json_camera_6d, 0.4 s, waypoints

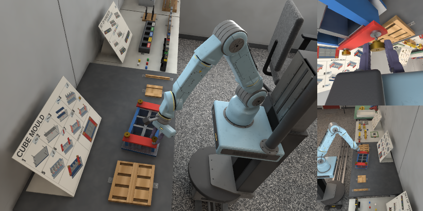R -25 140 1014, -44 83 35, 71 56 -43, 27. Base. Camera 928, 10 -69 -71
{"arm": {"position": [-0.025, 0.140, 1.014], "rotation": [0.553, -0.053, 0.831, 0.706, 0.560, -0.434], "gripper": 0.027}, "base": [0.000, 0.000, 0.000]}

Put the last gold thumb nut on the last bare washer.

{"arm": {"position": [-0.025, 0.144, 1.018], "rotation": [0.553, -0.053, 0.832, 0.706, 0.559, -0.434], "gripper": 0.000}, "base": [0.000, 0.000, 0.000]}
